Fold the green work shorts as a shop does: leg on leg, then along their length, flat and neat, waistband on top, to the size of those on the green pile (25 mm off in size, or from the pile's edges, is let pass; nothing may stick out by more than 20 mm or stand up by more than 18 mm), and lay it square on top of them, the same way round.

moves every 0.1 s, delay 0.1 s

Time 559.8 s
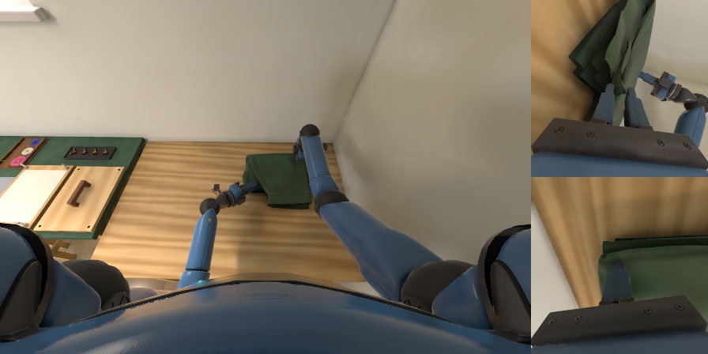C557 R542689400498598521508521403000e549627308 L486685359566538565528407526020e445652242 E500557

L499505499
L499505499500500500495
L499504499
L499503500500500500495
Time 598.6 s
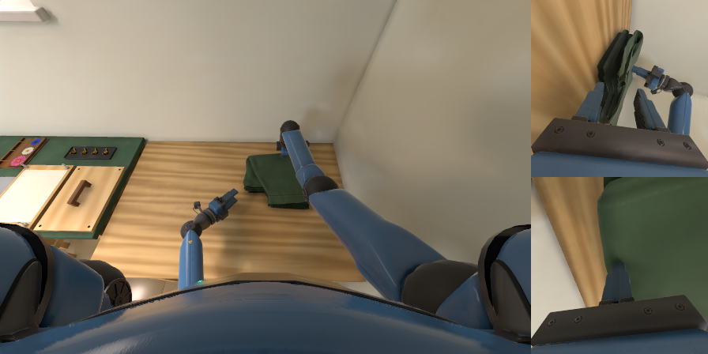C557 R523689405499598522505522402000e540619315 L466685347559525577516403519050e451650227 E500557

R502505499
R502499498
R502492498
R501485499
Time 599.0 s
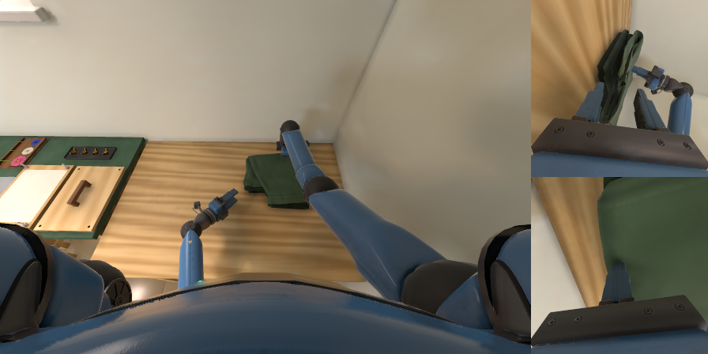C557 R523688404499598521505521402000e540619315 L466685347559525577516403519050e451650227 E500557

R499480499
R494482498
R489487498
R486491498
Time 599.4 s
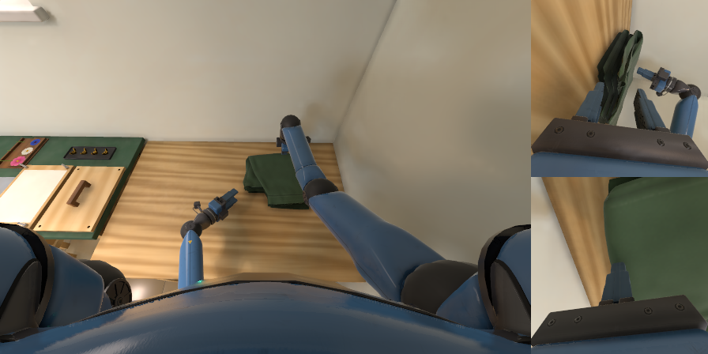C557 R522680404499598521505521402000e539620313 L466684346559525576516403519050e451650227 E500557

R486494499
R491497499
hold
R500499500
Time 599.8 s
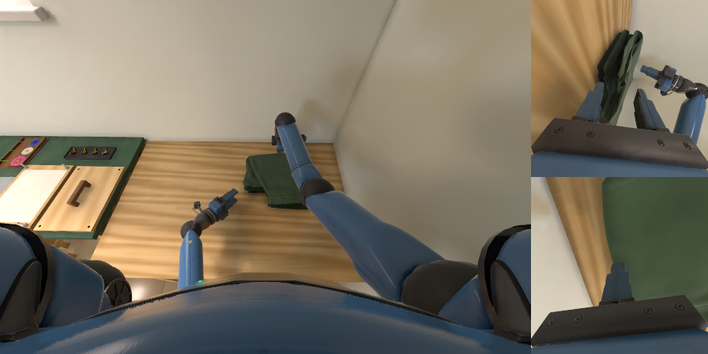C557 R517678403499598521505521402000e537620313 L466685346559525576516403519050e451650226 E500557

hold
R499500500
R494503500500499500500
R489505500500498500500
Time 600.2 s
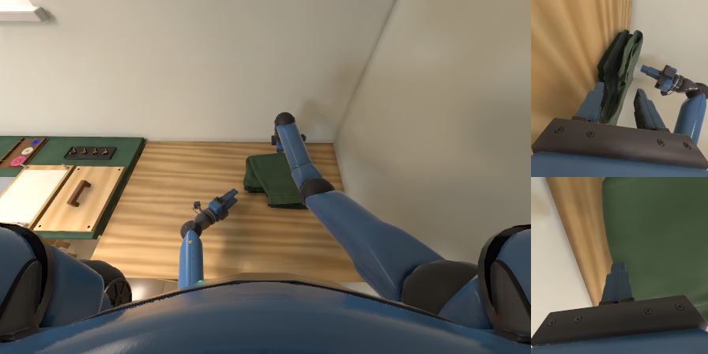C557 R517678403499598521505521402000e537619313 L466685346559525576516403519050e451650227 E500557

R487507500500498500500
R489509500500498500500
R494511500
R498513500
